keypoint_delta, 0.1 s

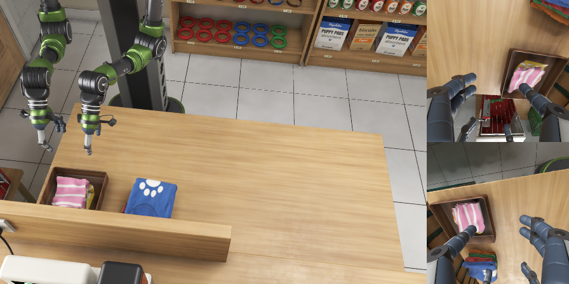R -530 1181 794, 13 98 -12, 16 9 98, 73, tips 0 -46 146, 12 45 147, -12 45 147. L -394 1177 781, -15 98 -9, -3 -9 -99, 73, tips 0 45 146, 12 -45 147, -12 -45 147. Base. Camera 1356, 3 83 56, 100 -4 0

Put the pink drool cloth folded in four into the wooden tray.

R495491533494497487499502503t500495500i500504500m500504500 L520492529506496486501502502t500505500i500496500m500496500 B500500500
